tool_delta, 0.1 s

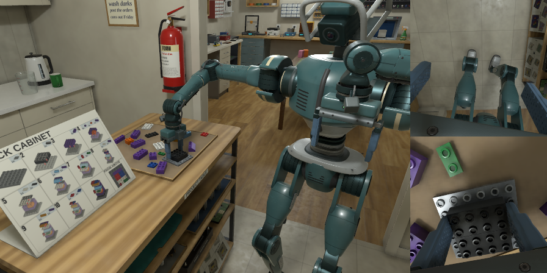R -139 580 1064, -1 100 1, 62 0 79, 62. L 314 311 585, 0 100 0, -77 0 64, 110. Base. Camera 613, -1 43 90, 100 1 0

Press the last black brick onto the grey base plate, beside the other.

R501500516500500500490 L502502500500500500500
